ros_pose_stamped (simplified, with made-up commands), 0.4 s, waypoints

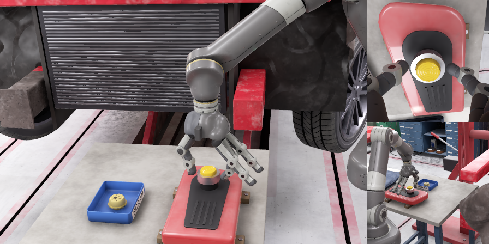R 455 370 110, 0 0 -100, -98 -19 0, 67, tips 0 -46 175, 30 125 157, 0 44 178, -30 123 159. Camera -127 1284 761, 53 -74 -43, -83 -56 -5
pose: {position: {x: 0.4548, y: 0.3698, z: 0.1096}, orientation: {x: 0.773, y: -0.635, z: 0.002, w: 0.001}}
gripper: {position: 0.0670}
thumb: {thumb_x: 0.0000, thumb_y: -0.0462, thumb_z: 0.1754}
index: {index_x: 0.0303, index_y: 0.1251, index_z: 0.1566}
middle: {middle_x: 0.0000, middle_y: 0.0440, middle_z: 0.1777}
ring: {ring_x: -0.0303, ring_y: 0.1229, ring_z: 0.1587}

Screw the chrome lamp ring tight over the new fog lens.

pose: {position: {x: 0.4542, y: 0.3693, z: 0.1095}, orientation: {x: 0.773, y: -0.634, z: 0.003, w: 0.001}}
gripper: {position: 0.0580}
thumb: {thumb_x: 0.0000, thumb_y: -0.0412, thumb_z: 0.1754}
index: {index_x: 0.0303, index_y: 0.1256, index_z: 0.1563}
middle: {middle_x: 0.0000, middle_y: 0.0390, middle_z: 0.1777}
ring: {ring_x: -0.0303, ring_y: 0.1253, ring_z: 0.1566}
